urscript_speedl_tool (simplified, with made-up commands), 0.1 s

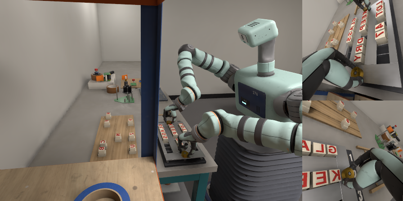R 103 434 785, 0 100 0, -79 0 61, 13, tips 12 22 104, 14 57 105, 5 37 54. L 142 434 536, 0 100 0, 77 0 -64, 12, tips 14 -23 104, 13 -58 105, 5 -37 54. Base. Camera 470, 1 37 93, 100 -2 0

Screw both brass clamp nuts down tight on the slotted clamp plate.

right: speedl(in_tool([-0.006, -0.008, -0.001, -0.01, -0.01, -2.10]), a=5)
right: rq_move(210)
right: set_thumb([-0.007, -0.014, 0.000])
right: set_index([-0.008, 0.015, 0.000])
right: set_middle([0.000, 0.000, 0.000])
left: speedl(in_tool([0.005, -0.003, -0.001, -0.05, -0.04, -1.59]), a=5)
left: rq_move(210)
left: set_thumb([0.000, 0.000, 0.000])
left: set_index([0.000, 0.000, 0.000])
left: set_middle([0.000, 0.000, 0.000])
set_base([0.000, 0.000, 0.00])
